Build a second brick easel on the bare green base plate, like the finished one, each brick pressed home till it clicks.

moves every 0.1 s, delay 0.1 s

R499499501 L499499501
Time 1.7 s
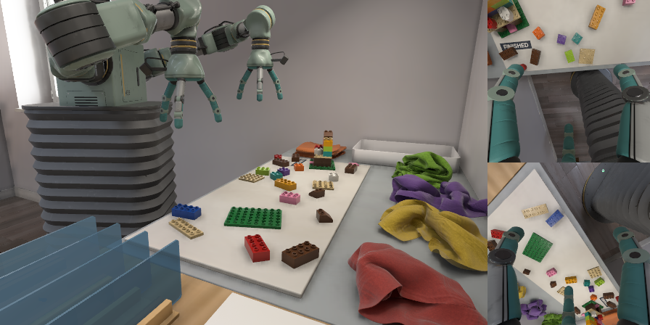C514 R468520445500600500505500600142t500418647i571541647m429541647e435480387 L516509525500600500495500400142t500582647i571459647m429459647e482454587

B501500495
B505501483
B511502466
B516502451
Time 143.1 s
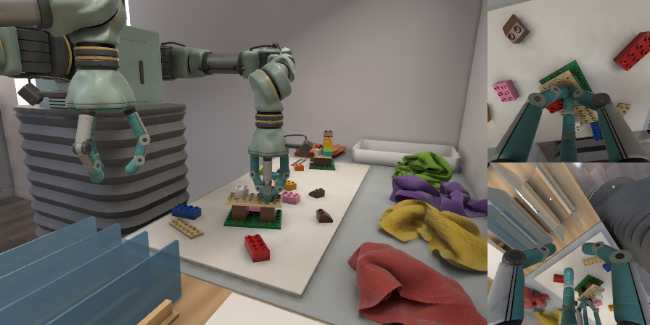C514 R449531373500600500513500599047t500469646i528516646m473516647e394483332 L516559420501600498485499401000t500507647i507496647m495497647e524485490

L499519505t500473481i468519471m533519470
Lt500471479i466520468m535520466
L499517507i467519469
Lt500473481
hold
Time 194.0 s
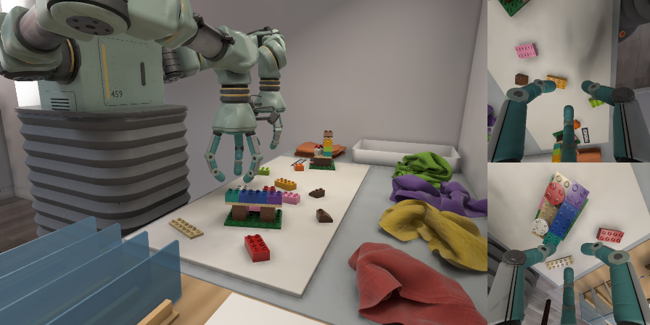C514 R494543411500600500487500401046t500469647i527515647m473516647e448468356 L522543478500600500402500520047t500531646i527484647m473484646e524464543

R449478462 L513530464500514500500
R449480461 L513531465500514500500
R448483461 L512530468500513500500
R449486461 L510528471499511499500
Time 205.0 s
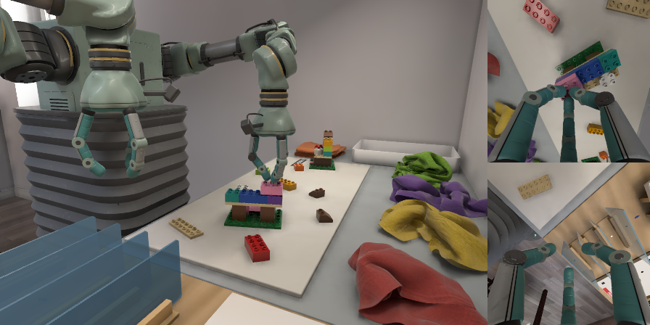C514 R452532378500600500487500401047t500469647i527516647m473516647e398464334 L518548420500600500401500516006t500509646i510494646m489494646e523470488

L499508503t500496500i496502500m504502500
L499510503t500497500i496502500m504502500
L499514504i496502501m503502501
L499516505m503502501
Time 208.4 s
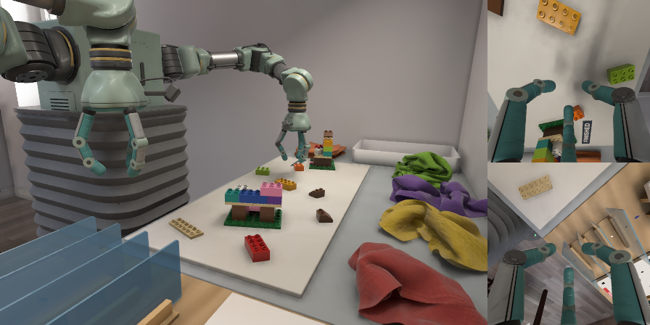C514 R452531378500600500487500401047t500469647i527516647m473516647e398464334 L547559515500600500400500500048t500532646i528484647m473484646e513475572

L514513550500498500500
L511511541500498500500
L509508533
L506505523e495509507
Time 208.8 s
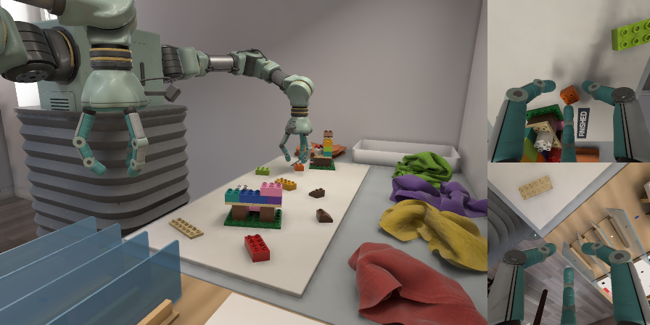C514 R452531378500600500487500401047t500469647i527516647m473516647e398464334 L552564531500600500400500497048t500532646i528484647m473484646e507479579

L504503514
L501501507
L500499502500499500500
L499498500
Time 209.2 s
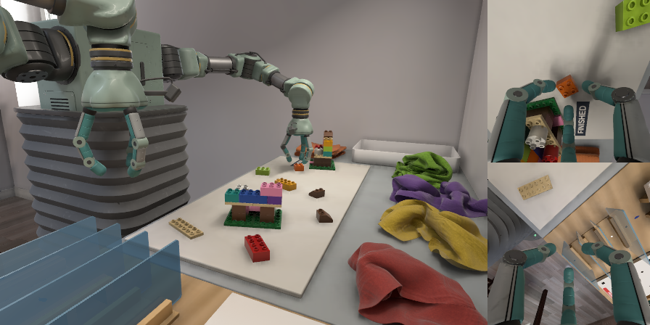C514 R452531378500600500487500401047t500469647i527516647m473516647e398464334 L553565535500600500400500497048t500532646i528484647m473484646e506481581

hold
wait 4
L498498499
hold
hold
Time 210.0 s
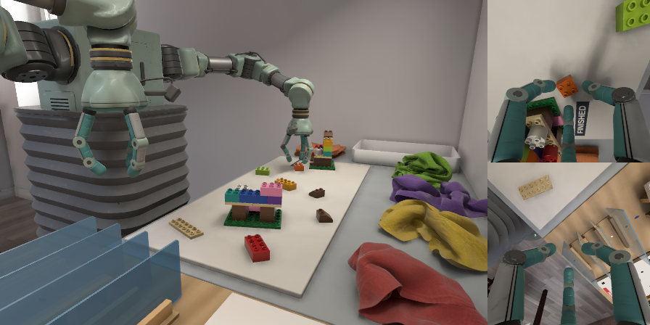C514 R452531378500600500487500401047t500469647i527516647m473516647e398464334 L553565535500600500400500497048t500532646i528484647m473484646e506481581

hold
L499499500
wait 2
L499501500
L499504500
L499509500501500499500
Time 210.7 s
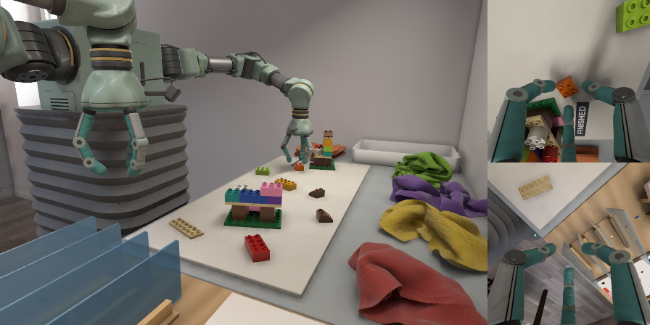C514 R452531378500600500487500401047t500469647i527516647m473516647e398464334 L553566535500600500400500497048t500532646i528484647m473484646e506481581

L499511500
L499511500
L499508500
hold
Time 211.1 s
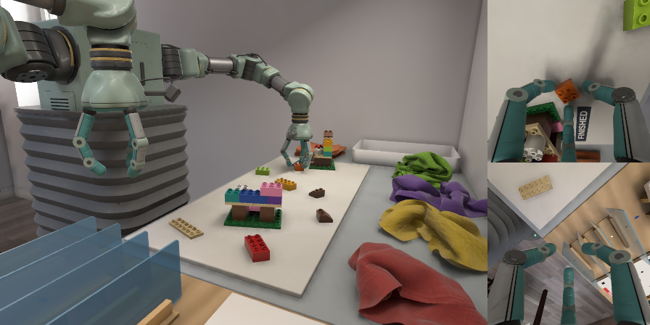C514 R452531378500600500487500401047t500469647i527516647m473516647e398464334 L553570535500600501400501497048t500532646i528484647m473484646e507482580

hold
hold
Lt500496500i496502500m503502500
L499499500t500492500i493504500m506504500
Lt500496499i494504498m506504498
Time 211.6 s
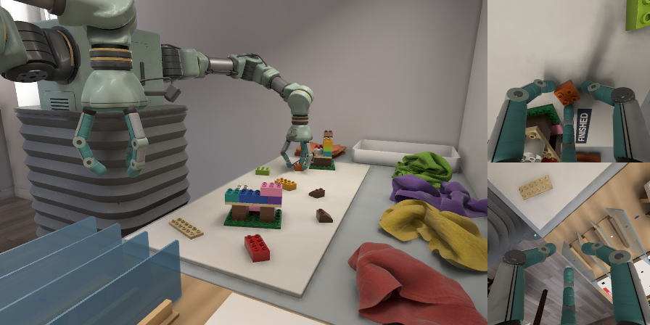C514 R452531378500600500487500401047t500469647i527516647m473516647e398464334 L553571535501600501400501497041t500528646i525486647m475485647e507482580

Lt500498500i498501500m502501500
Lt500496500
Lt500497501i501499501m499499501
Lt500496500
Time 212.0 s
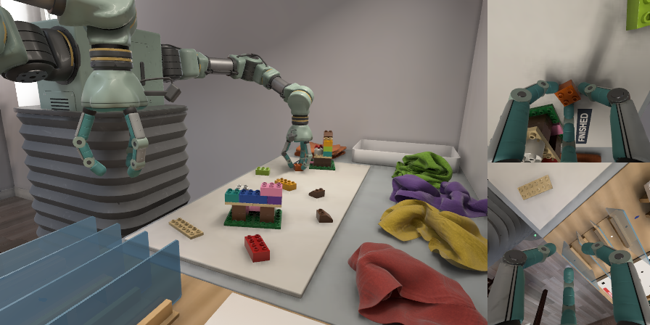C514 R452531378500600500487500401047t500469647i527516647m473516647e398464334 L553571535501600501400501497036t500524646i524487647m477487647e507482580

Lt500496498i492505497m508504497
Lt500490495i483509493m516509493
Lt500486493i478512489m522512489
L498498499m520511490
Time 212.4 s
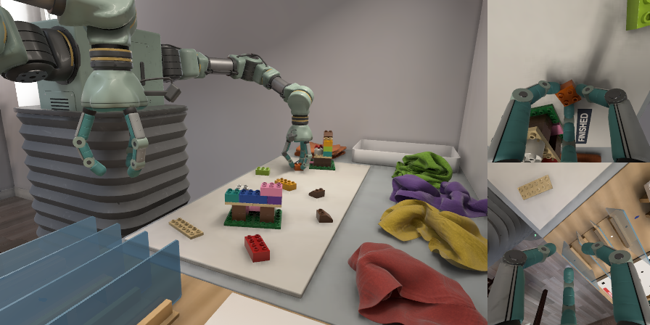C514 R452531378500600500487500401047t500469647i527516647m473516647e398464334 L553571535501600501400501497029t500520645i521489646m479489646e507482580

L497494497
L496490493
L492486483500501500500
L488484472
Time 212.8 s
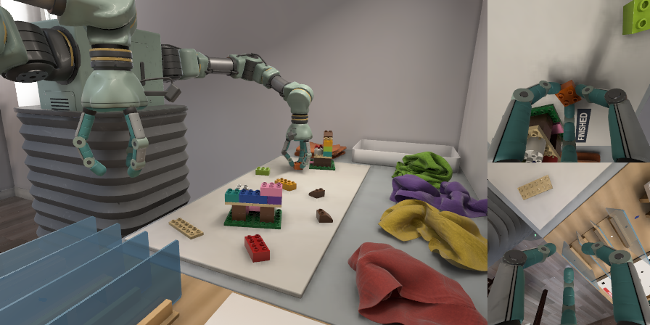C514 R452531378500600500487500401047t500469647i527516647m473516647e398464334 L552569532501600500400501497029t500520645i521489646m479489646e507482579

L483482459500502500500
L480480451500502500500
L478480446500503500500
L477481445500503500500e521489468
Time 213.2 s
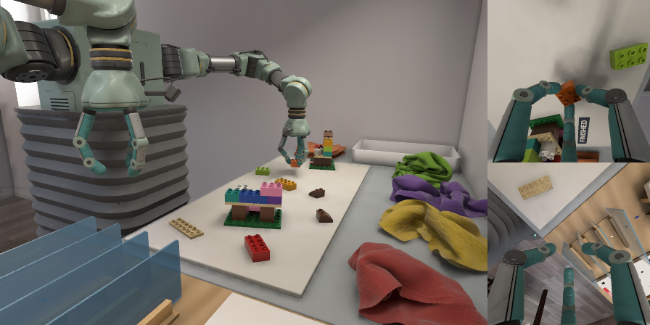C514 R452531378500600500487500401047t500469647i527516647m473516647e398464334 L546562516501600501400501500029t500520645i521489646m479489646e512479573

L476482445500503500500e521487466
L476483445499502500500
L476483445499502500500
L477485445499502500500
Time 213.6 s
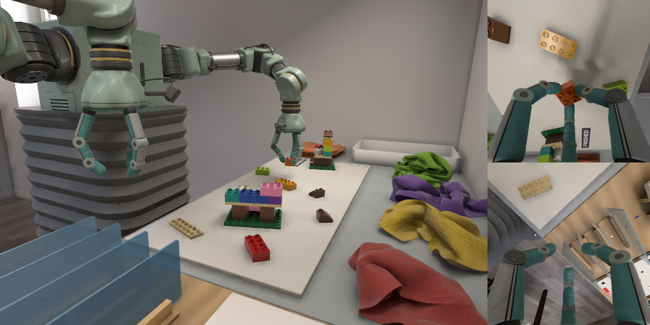C514 R452531378500600500487500401047t500469647i527516647m473516647e398464334 L538556496501600500400501503029t500520645i521489646m479489646e519475560

L476486445500503500500
L477486444500503500500
L476487444500503500500t500488495m520509490
L476488444
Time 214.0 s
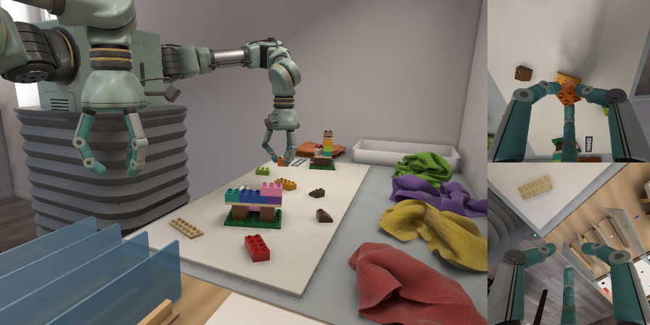C514 R452531378500600500487500401047t500469647i527516647m473516647e398464334 L529552475501600501400501506029t500520645i521489646m479489646e526472542

L476489444499503500500
L477489444
L477491445499503500500
L476492444
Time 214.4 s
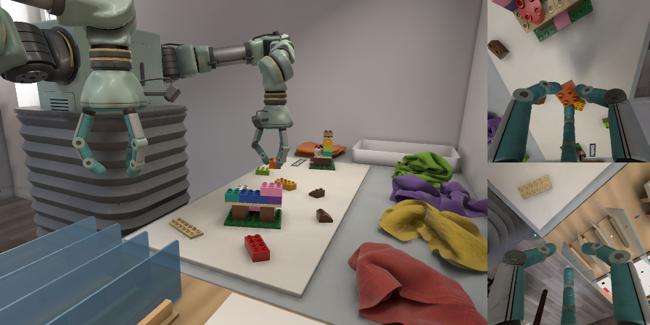C514 R452531378500600500487500401047t500469647i527516647m473516647e398464334 L521548455501600500400501509029t500520645i521489646m479489646e528470522

L476493445500503500500
L477493445
L479494450499503499500
L481494455
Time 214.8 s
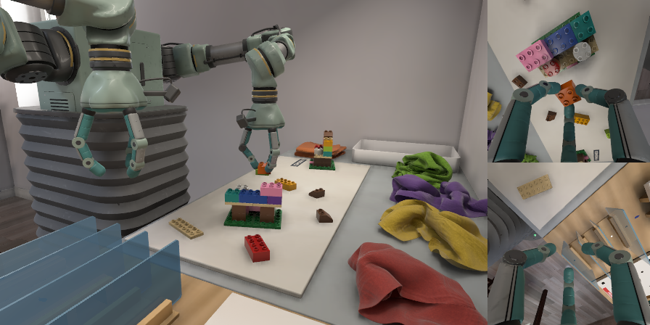C514 R452532378500600500487500401047t500469647i527516647m473516647e398464334 L513546434501600501401501512029t500520645i521489646m479489646e526470501

L484496464499502500500
L487498472
L491501481500501500500
L495501489
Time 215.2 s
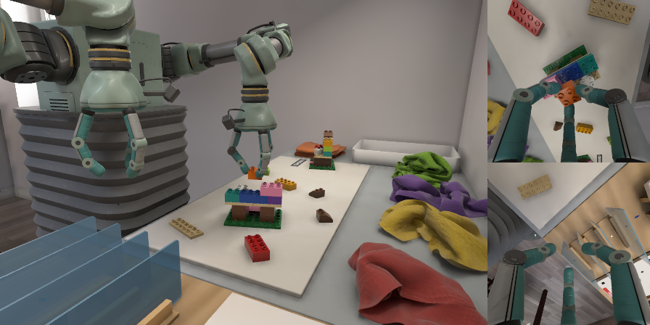C514 R452532378500600500487500401047t500469647i527516647m473516647e398464334 L508546422501600500401501514029t500520645i521489646m479489646e523470489

L497500495
hold
L499499501
hold
hold
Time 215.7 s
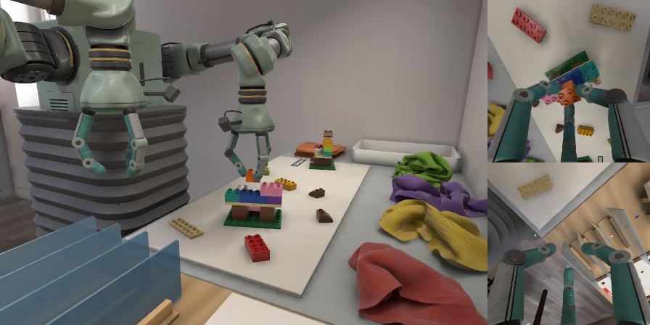C514 R452532378500600500487500401047t500469647i527516647m473516647e398464334 L508546421502600500401502514029t500520645i521489646m479489646e523470487

hold
hold
L500499503i479509489
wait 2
L500499502
hold
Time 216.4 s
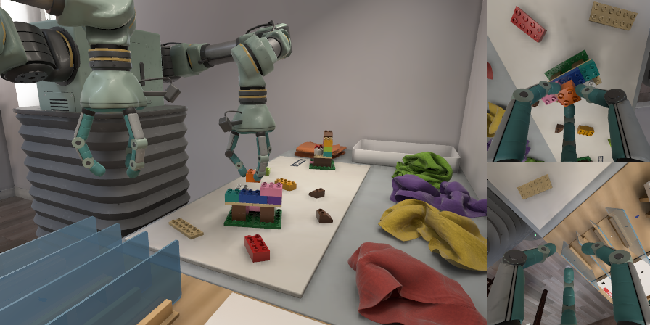C514 R452532378500600500487500401047t500469647i527516647m473516647e398464334 L508546421502600500401502514029t500520645i521489646m479489646e523470488

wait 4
L499501501
L499504501499501500500
L498509502
L498511502
L499510502
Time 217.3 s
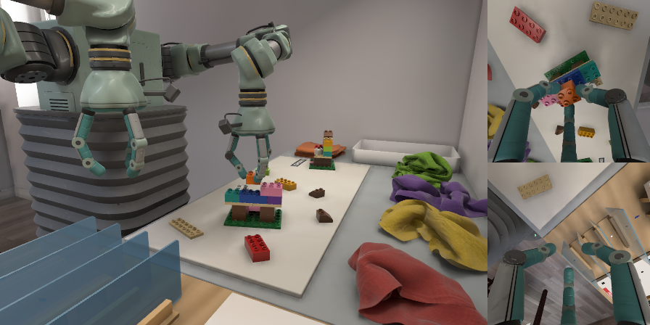C514 R452532378500600500487500401047t500469647i527516647m473516647e398464334 L507549421501600500401502515029t500520645i521489646m479489646e523472488

L500507501500500499500
L500504502m521508490
hold
hold
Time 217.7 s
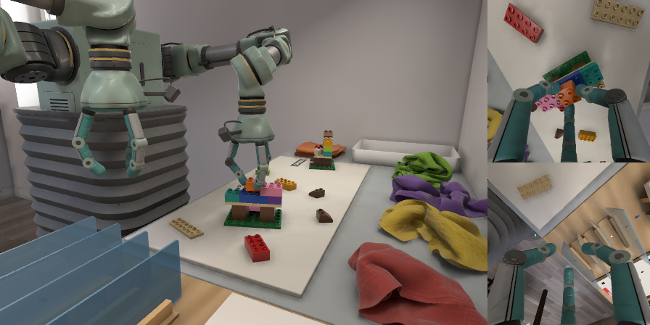C514 R452532378500600500487500401047t500469647i527516647m473516647e398464334 L508552421502600500401502515029t500520645i521489646m479489646e523474488

L499499501
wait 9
L500499502
L500500502
hold
L500502502
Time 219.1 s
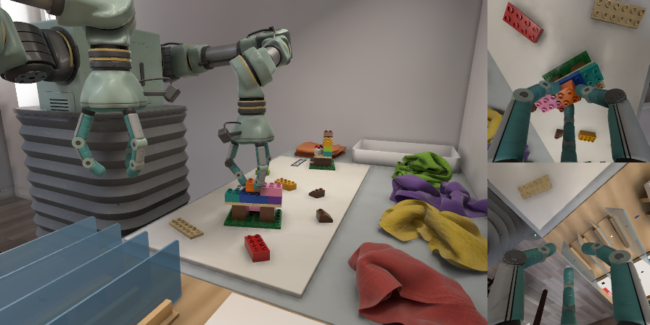C514 R452532378500600500487500401047t500469647i527516647m473516647e398464334 L508552421502600500401502515029t500520645i521489646m479489646e523474488

L500502502
L499504502
L499504502
L499506502
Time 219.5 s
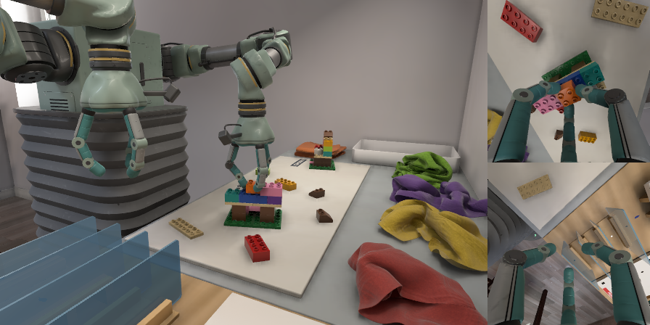C514 R452531378500600500487500401047t500469647i527516647m473516647e398464334 L508553422502600500401502515029t500520645i521489646m479489646e523475488

L499508502t500490496i478508490m521509490
L499510503
L499510503
hold
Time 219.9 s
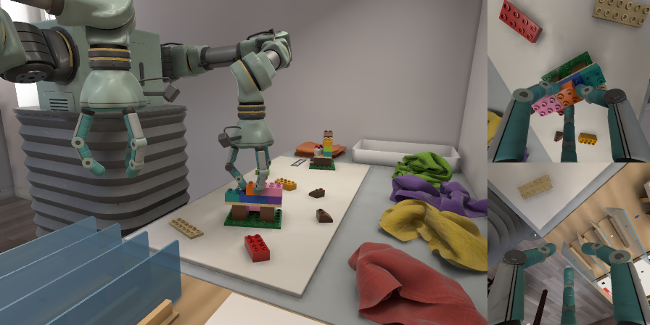C514 R452531378500600500487500401047t500469647i527516647m473516647e398464334 L508554422503600499401503515029t500519645i521489646m479489645e523476488

Lt500488495i480511490m520511491
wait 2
L499504502t500494498i490505496m510505496
L499499502t500501500i499500500m501500500
L500498501t500502500i501499500m499499500
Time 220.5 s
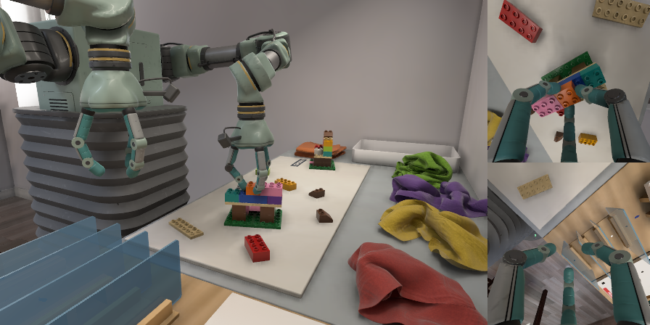C514 R452532378500600500487500401047t500469647i527516647m473516647e398464334 L508554422503600499401503515029t500519644i521489646m479489645e523476487

L500497501t500503500i502498500m498498500
L499493502t500503500i502498500m497498500
L499487503t500507501i504497500m496496500
L500482509t500508501i504497500
